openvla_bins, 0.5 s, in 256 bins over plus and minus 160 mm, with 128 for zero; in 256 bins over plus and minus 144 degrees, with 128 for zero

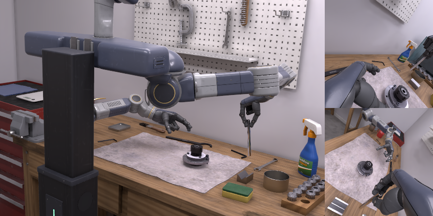R 335 61 1640, -4 97 26, -79 -19 58, 2, tips 15 35 123, 24 51 125, 6 52 124, -10 43 55, -22 42 50. L 73 93 1836, 49 66 -57, -81 11 -57, 93, tips 15 7 124, 24 -101 125, 7 -101 125, -10 -40 66, -22 -39 59. Base. Camera 677, 4 -97 -26

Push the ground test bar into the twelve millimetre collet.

74 98 134 130 127 127 0 128 128 128 128 128 128 128 128 128 128 128 128 128 128 128 128 128 128 128 128 128 248 128 128 128 128 128 128 128 128 128 128 128 128 128 128 128 128 128 128
